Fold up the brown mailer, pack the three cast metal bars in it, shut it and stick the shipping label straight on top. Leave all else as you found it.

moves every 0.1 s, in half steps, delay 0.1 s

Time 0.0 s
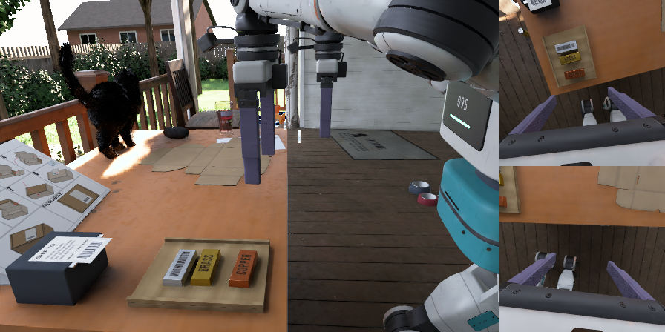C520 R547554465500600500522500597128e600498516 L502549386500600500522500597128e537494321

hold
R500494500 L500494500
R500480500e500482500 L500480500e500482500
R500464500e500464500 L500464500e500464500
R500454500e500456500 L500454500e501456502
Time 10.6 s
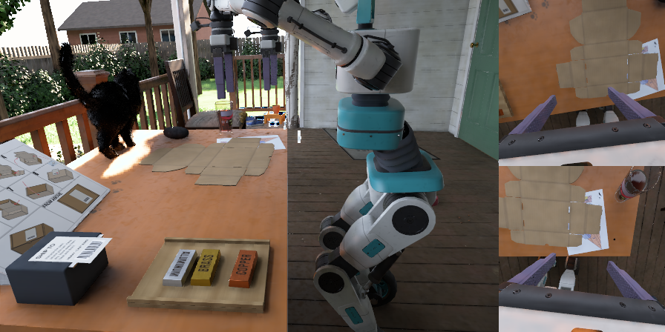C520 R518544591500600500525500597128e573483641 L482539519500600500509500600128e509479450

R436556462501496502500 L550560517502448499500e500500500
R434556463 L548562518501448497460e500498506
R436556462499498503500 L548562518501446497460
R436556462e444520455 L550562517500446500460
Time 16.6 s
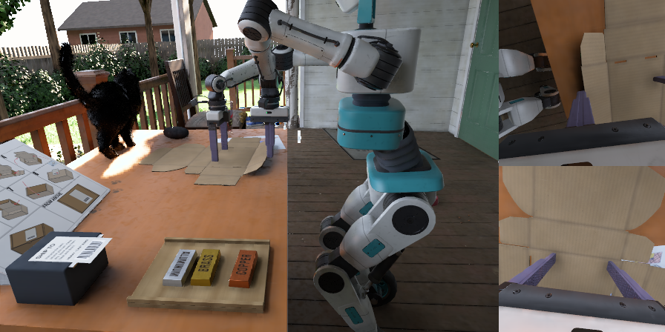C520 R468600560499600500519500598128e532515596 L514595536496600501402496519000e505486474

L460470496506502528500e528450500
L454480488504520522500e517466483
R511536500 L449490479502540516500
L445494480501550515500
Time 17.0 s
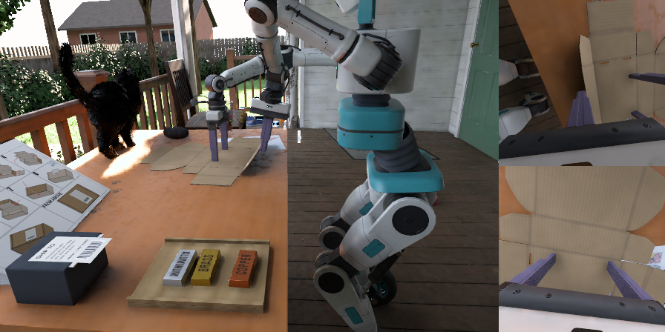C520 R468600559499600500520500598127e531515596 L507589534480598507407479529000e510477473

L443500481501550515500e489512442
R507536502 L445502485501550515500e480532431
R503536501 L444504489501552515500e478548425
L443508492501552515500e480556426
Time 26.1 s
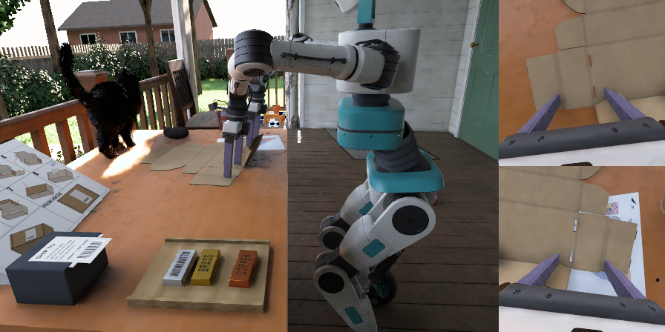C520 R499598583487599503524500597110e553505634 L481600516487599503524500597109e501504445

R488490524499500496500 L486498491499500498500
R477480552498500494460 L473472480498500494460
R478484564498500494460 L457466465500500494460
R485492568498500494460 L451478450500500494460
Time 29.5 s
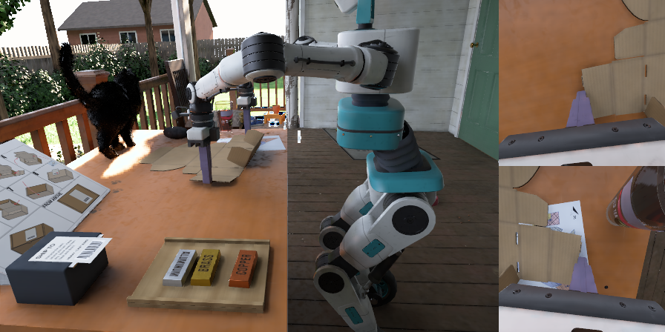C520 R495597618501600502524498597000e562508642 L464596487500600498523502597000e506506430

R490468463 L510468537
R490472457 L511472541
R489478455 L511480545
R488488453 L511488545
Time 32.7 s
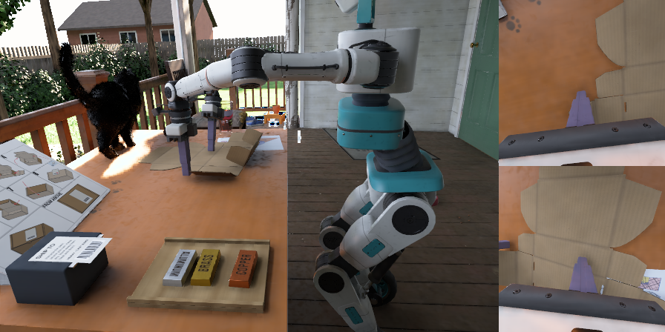C520 R458599571492594467521534592000e535523608 L445598506500600500522500598000e499513457

R504526477
R506534487
R506536493
R506536493
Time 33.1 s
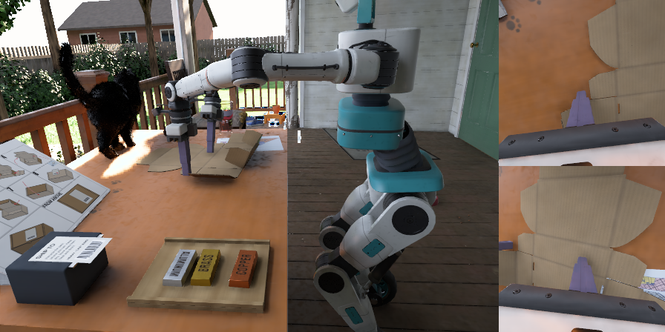C520 R457600567491594467521534592000e535523606 L445598506500600500522500598000e499513457

hold
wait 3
L496504500
L494506500
hold
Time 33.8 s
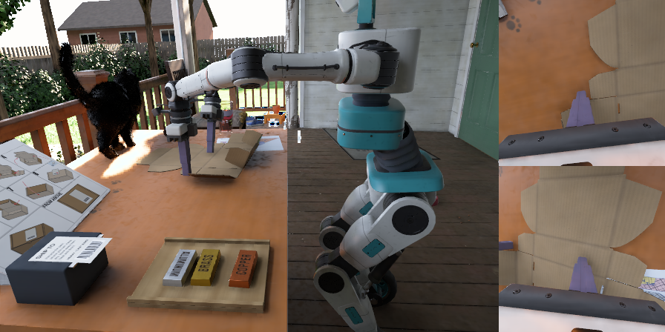C520 R457600567491594467521535592000e535523606 L445598506500600500522500598000e499513457

hold
hold
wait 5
L496504501
L492514507
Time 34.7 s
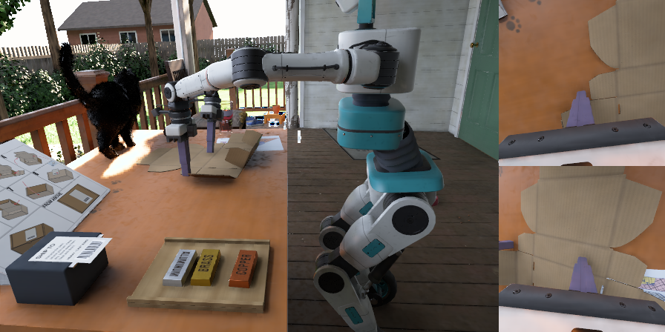C520 R457600567491594467521535592000e535523606 L445598506500600500522500598000e499513458

L491522514
L495518521
L501506525
L501496519
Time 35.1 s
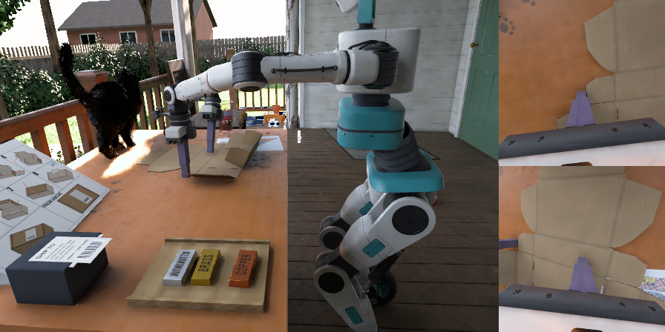C520 R457600567491594467521535592000e535523606 L444601509500600500522500598000e498515461

L499486513
L500472517
L502464521
L504460528
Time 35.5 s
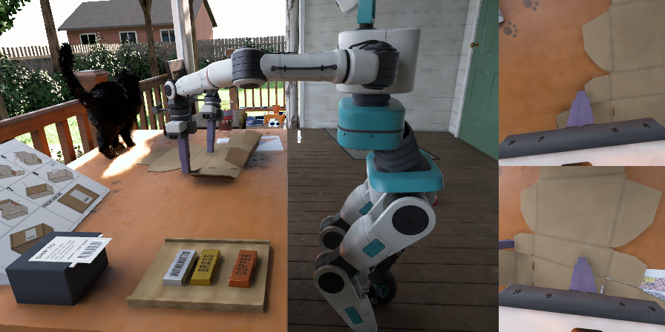C520 R457600567491594467521534592000e535523606 L444596510500600499521501598000e498514463

L507462534
L507468540
L508478542504500499500
L510496548509500496500
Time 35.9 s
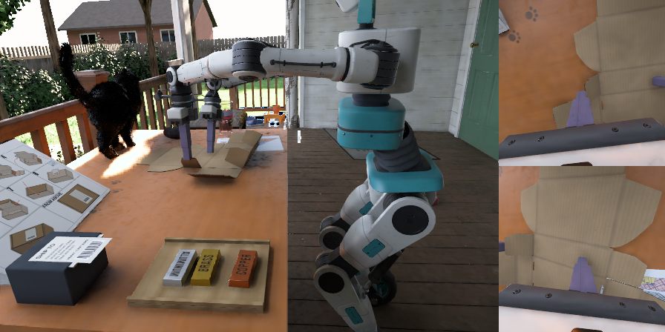C520 R457600567491594467521534592000e535523606 L445587516500600499521501598000e499509465

L509512552516500496500e500504511
L509520552518500495500
L509520550518500495500
L508526548518500495500
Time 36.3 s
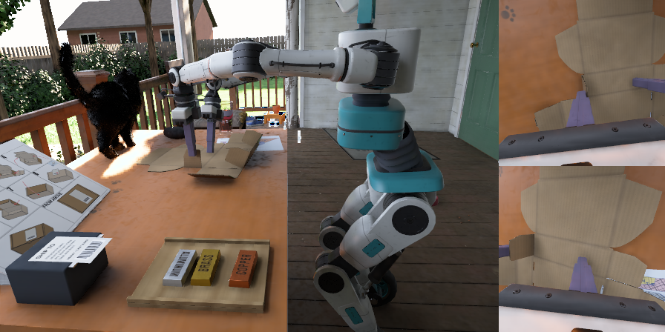C520 R457600567491594467521535592000e535523606 L448589527502599510521490597000e499510469

L508532544518502495500
L505540536516502496500
L504542526516500496500
L501528513
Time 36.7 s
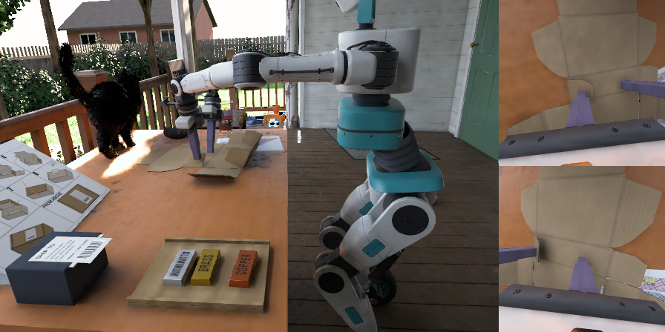C520 R457600567491594467521535592000e535523606 L450596536505597522522477595000e499516470

L497512503504500499500
hold
hold
hold
L498502505
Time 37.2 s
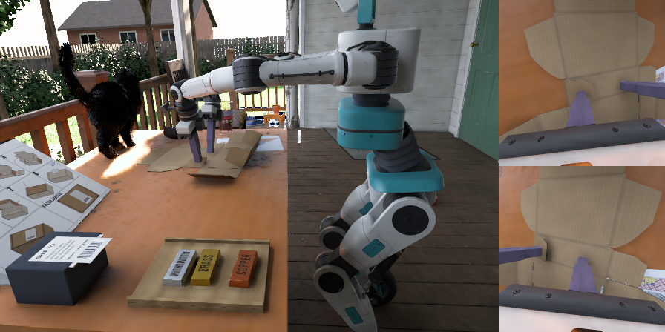C520 R457600567491594467521535592000e535523606 L450598537506596526522474594000e499519469

L503488525504500499500
R506532493 L509478546509500496500
R506510493 L509496550511500496500
R506488500501498497500 L508524542510500498500
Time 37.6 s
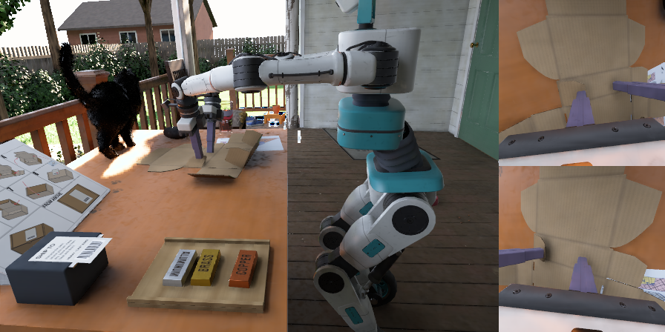C520 R457600567491594467521534592000e535523606 L451595542507596529521471593000e499518471

R508476531509498496500 L505534524506500500500
R511472568518500495500 L503530507
R514486587521502494500 L503542501
R519498589521500494500 L500536500
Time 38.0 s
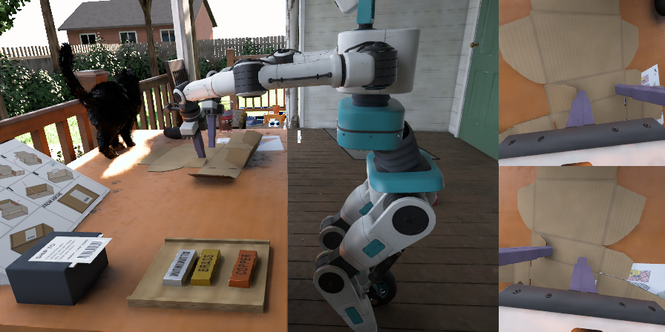C520 R459595574494596473521527594000e535519609 L452599548507594533521466592000e499522474

R519502589521500494500 L500538500
R519506587523500493500
R516518582523500493500
R514528570519500495500
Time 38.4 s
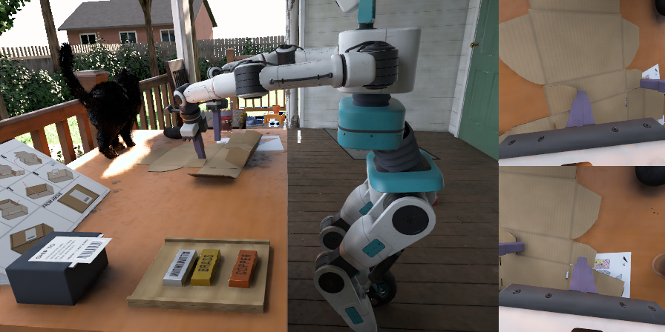C520 R464594594497599490522510597000e538516614 L452600548507594534521465591000e499523474

R508524544511500496500
hold
R496504501502500499500
hold
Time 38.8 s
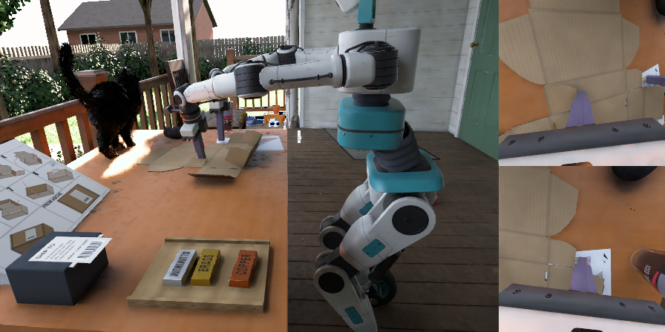C520 R466598604500600499522501598000e538516615 L452600548507594534521465591000e499523474

hold
hold
hold
R496506500
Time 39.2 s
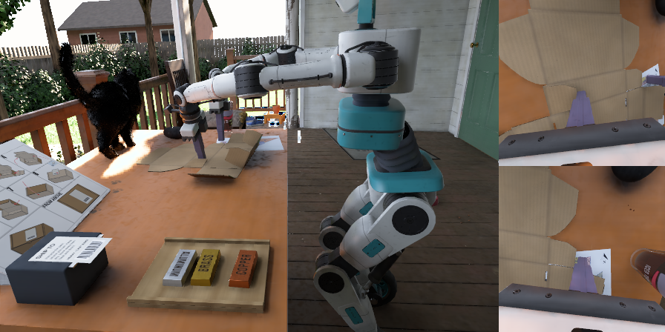C520 R466598604499600500522500598000e538516615 L452600548507594534521465591000e499523474

R492508501
hold
hold
hold
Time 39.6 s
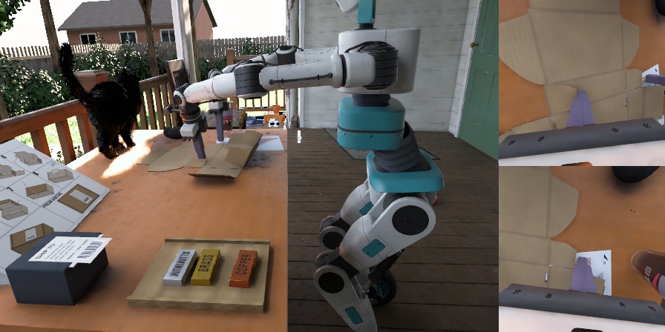C520 R465598604500600500522500598000e538517614 L452600548507594534521465591000e499523474

hold
hold
hold
hold
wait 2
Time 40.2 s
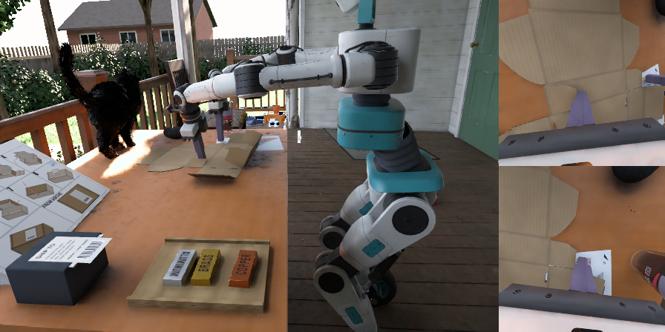C520 R465598604499600500522500598000e538517614 L452600548507594534521465591000e499523474

hold
hold
hold
hold
hold
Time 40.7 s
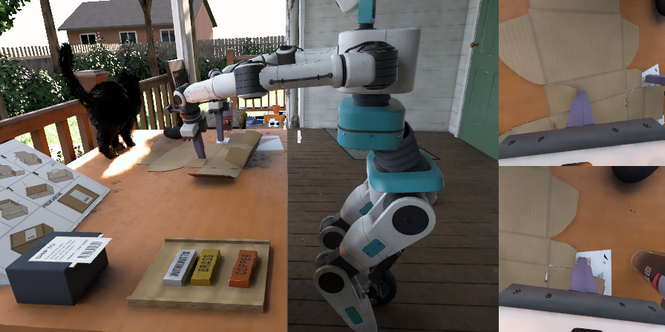C520 R465598604499600500522500598000e538517614 L452600548507594534521465591000e499523474

hold
hold
hold
hold
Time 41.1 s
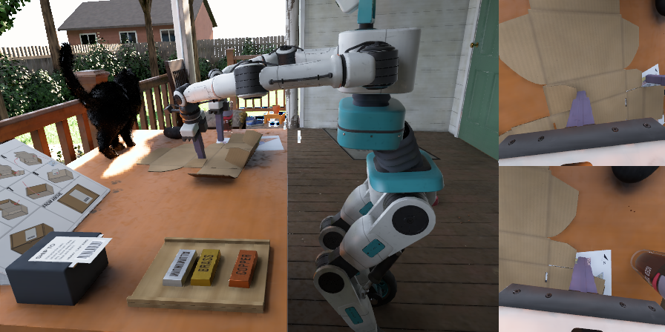C520 R465598604499600500522500598000e538517614 L452600548507594534521465591000e499523474

R497516499
R499524496
R495520487
R491508478
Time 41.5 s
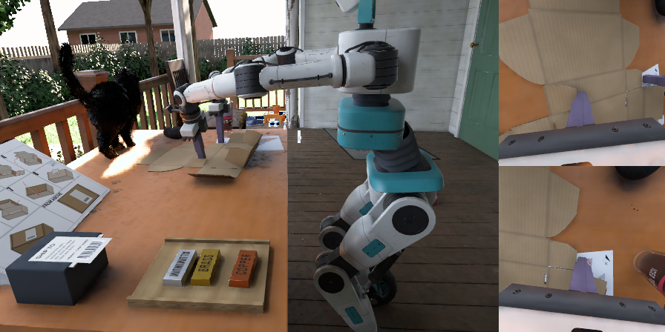C520 R465600603499600500522500598000e538518614 L452600548507594534521465591000e499523474

R492502479
R494490485
R493474481
R491464478
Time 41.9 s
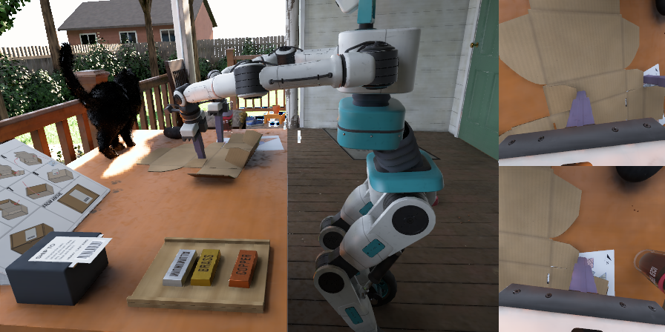C520 R465598602500600502523498597000e537517613 L452600548507594534521466591000e499523474

R490462468e496470489
R489464461e492472484
R487470456 L502536499499500498500
R486482454
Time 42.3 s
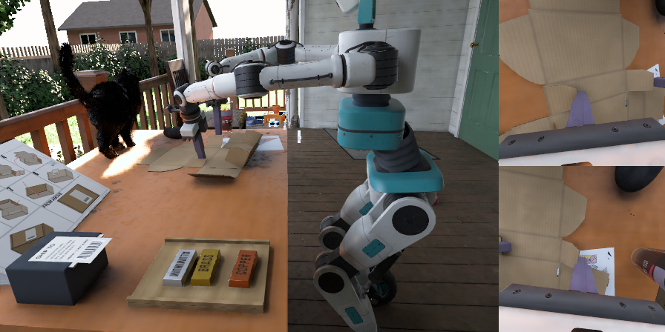C520 R464589597500600502523498597000e536511611 L452600548507594534521465591000e499523474

R485500450490500502500
R483516444482500503500
R482532443480498503500
R483526451482500505500 L502536499
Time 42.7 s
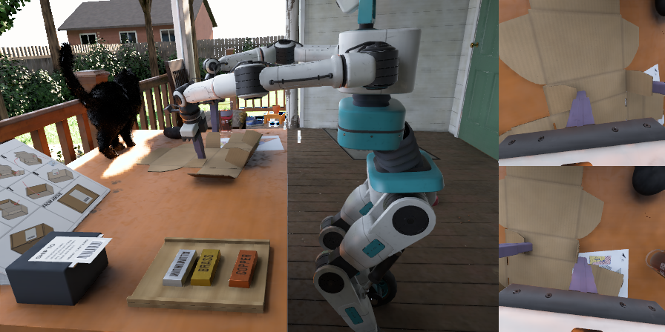C520 R461588587498600493522507597000e535511607 L452600548507594534521465591000e499523474

R486524452482500505500
R485532456482500503500
R487540466484500502500
R491544476484500504500
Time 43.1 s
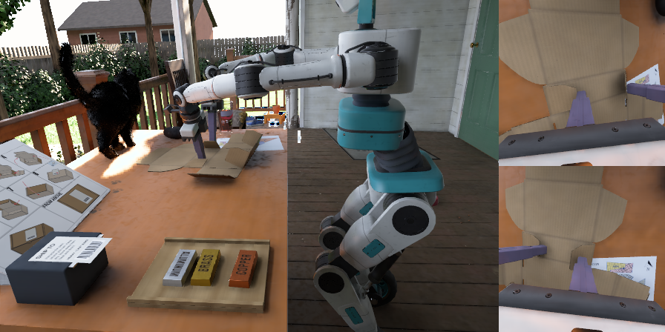C520 R459593576496598480522520595000e534516606 L452600548507594534521465591000e499523474

R493530488
R495512498
hold
hold
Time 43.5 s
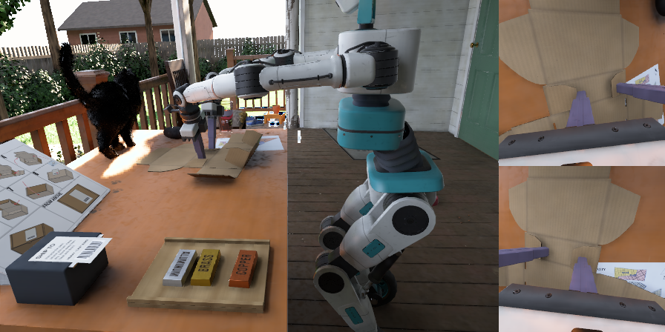C520 R458598574494597475522525594000e534520606 L452600548507594534521465591000e499523474

hold
R495504504
R479492512500500504500
R463478521502500510500 L502532499
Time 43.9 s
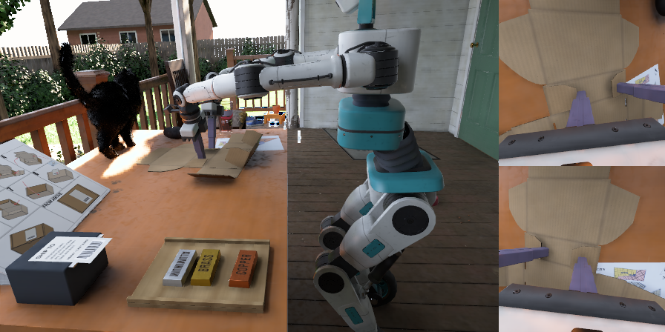C520 R458597574493597475521526594000e534520606 L452600548507594534521465591000e499523474

R451478523504502511500 L502510499
R447486525504500511500 L504486499496500501540
R452490527504500511500 L516474496491500510540
R463490531505500513500 L526474494488498518540
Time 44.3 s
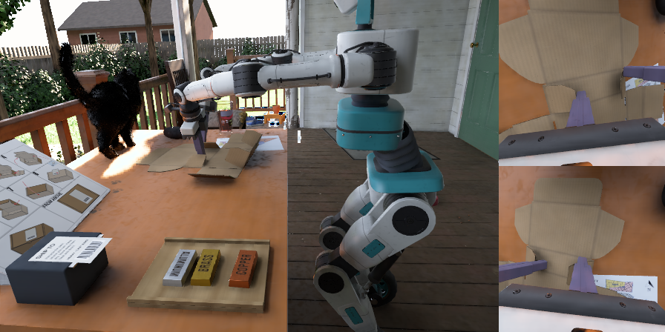C520 R447593580485596477519525595000e533520600 L453598548506595532521468592000e499521473

R481496535504500511500 L529486491486496518540e498448479
R502504538504502509500 L527496492487498516540
R512504536503502507500 L528498494486498514540
R510504520501500504500 L533500492485498517540
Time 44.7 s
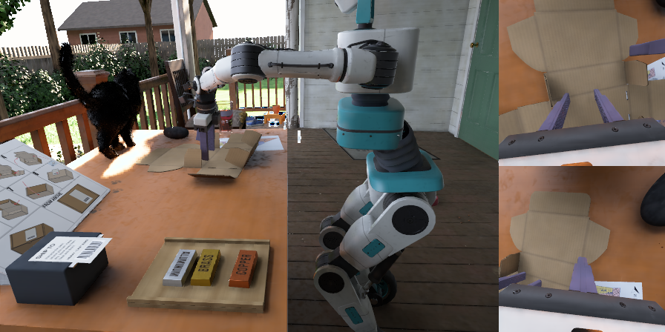C520 R445592587478596480518524595000e534519604 L459595546493597521523481595070e499511468

L536502488484498519540
L538502487482498520500
R500500500 L535500491484498519500
L519500495492498512500
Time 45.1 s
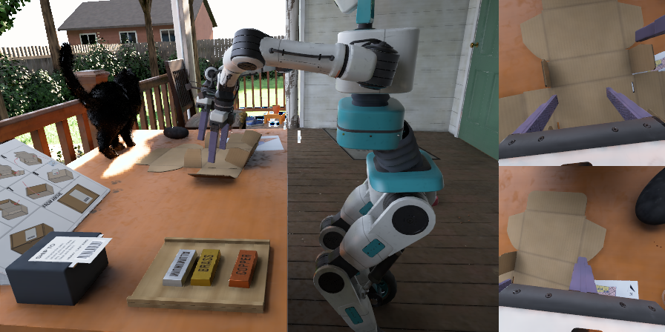C520 R446592589477595481518524596000e535518609 L467595544478597509523497597120e500503470

hold
hold
hold
hold
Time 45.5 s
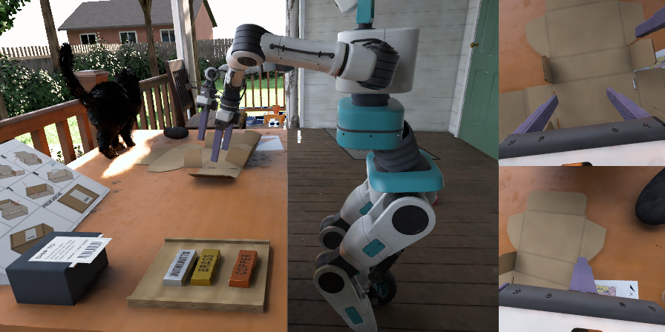C520 R446592589477595481518524596000e535518609 L469595544475596506522499597120e500500472

hold
R502500499 L502500499
R504498499
L502500499
hold
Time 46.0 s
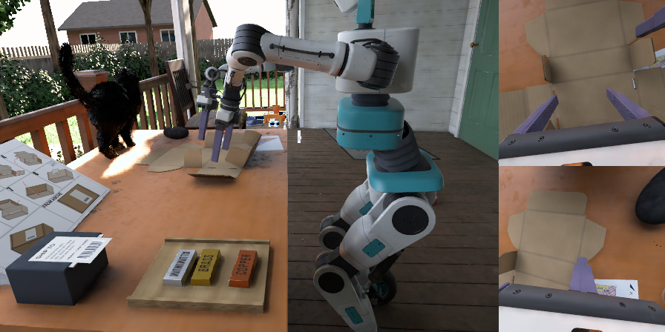C520 R446592589477595481518524596000e536518610 L469595544475597506522499597120e500500472

L500500500
hold
L500500500500500500472
hold
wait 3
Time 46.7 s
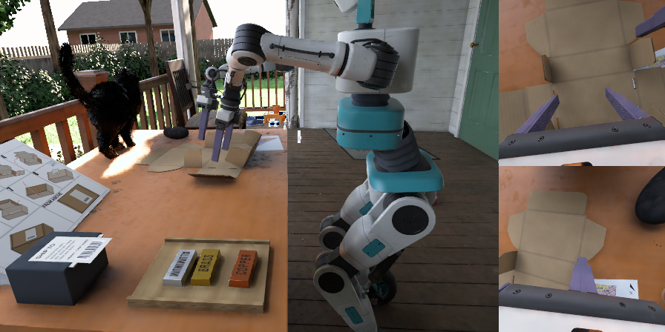C520 R446592589477595481518524596000e536518610 L469595544475597506522499597104e501500472

hold
L500504500
L498514501
L498522501
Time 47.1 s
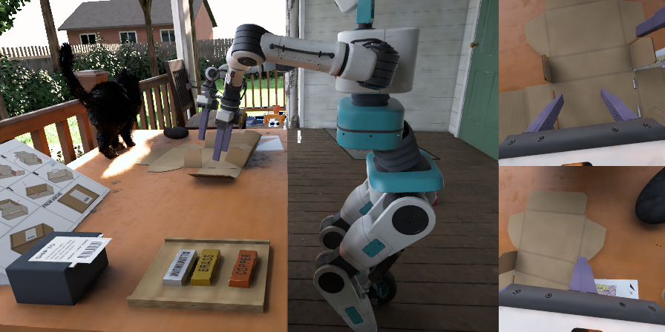C520 R446592589477595481518524596000e536518610 L469595544475597506522499597092e500500472

R504500499500498500500 L500524500
R505500496 L500522500
L500522500
R504500499 L500526500
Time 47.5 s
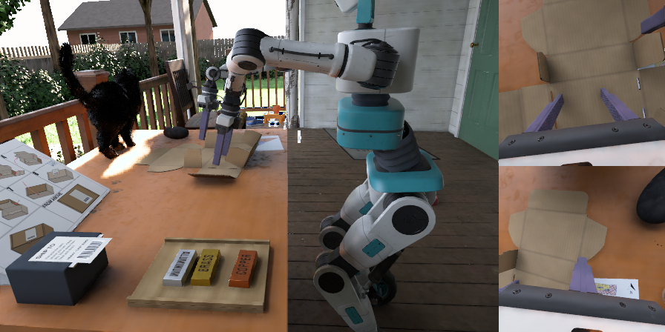C520 R447592588477595480517524596000e536518610 L469599544474596506522500597092e500503473

R510500498500500500500
R518496495501500502500 L500526500
R519490495501498502500 L500526500499500498500
R522486491501498502500
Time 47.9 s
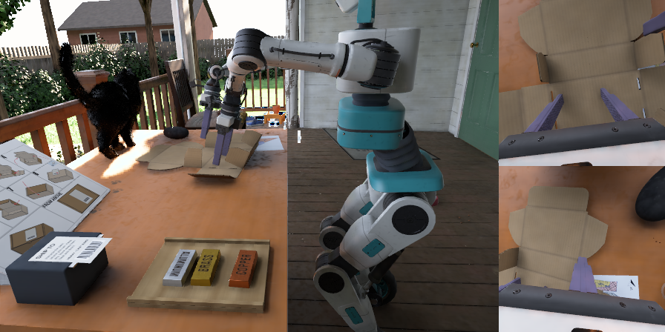C520 R449590588475595481516523596000e538516615 L469599544474596506523500597092e500503473

R526482490500500504500
R533480485500498504500
R539480485501498504500
R543484483501498504500
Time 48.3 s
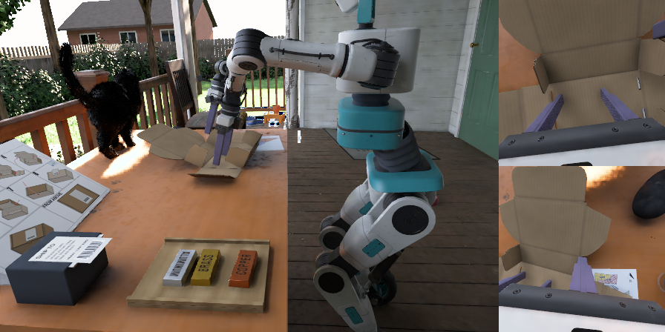C520 R454584586469593483515523596000e543510623 L469599544475597506523500597092e500503473

R545492483500498504500e529474532
R547498482500498504500
R549504483501498504500
R549512483501498502500
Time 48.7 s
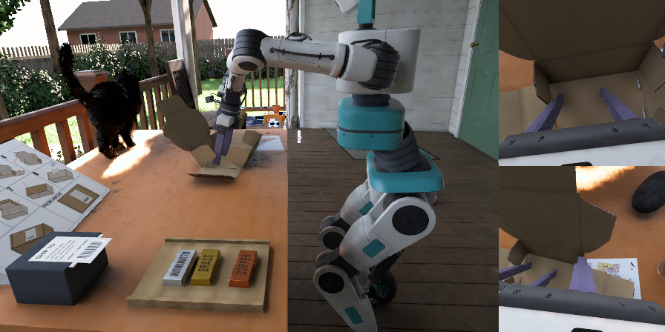C520 R464581583463591484513523596000e551504631 L469599544475597506523500597092e500503473

R544518485499500503500
R536522488499500503500 L502518499501492497460
R525520493 L507492497505468490460
R514516497501500497500 L518466495507446484460
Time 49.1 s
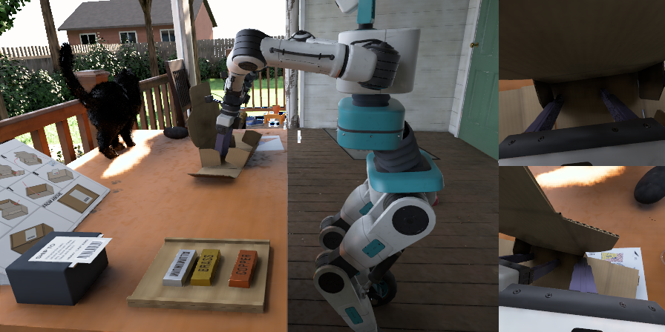C520 R472583580459590484512523596000e556503636 L469599543476597505518499598089e500503473

R506512500 L518440497509440484472
L518434495509440484500e506464489
L517438487508440482500e506466483
L519446476508442482500e505470468
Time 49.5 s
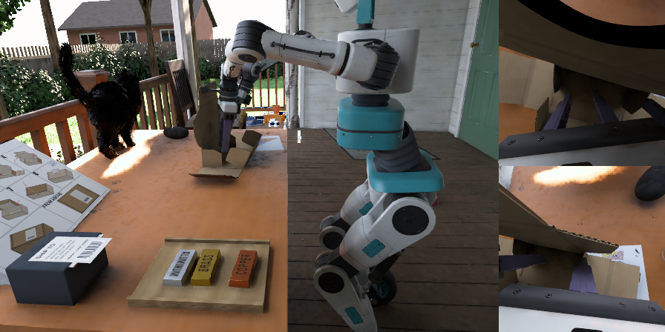C520 R473583580459590484512523597000e557503637 L473587542486599503472493596050e501498472

L518460459508442482500
L518474446508442482500
L518482440508442482500
L516490440508442482500
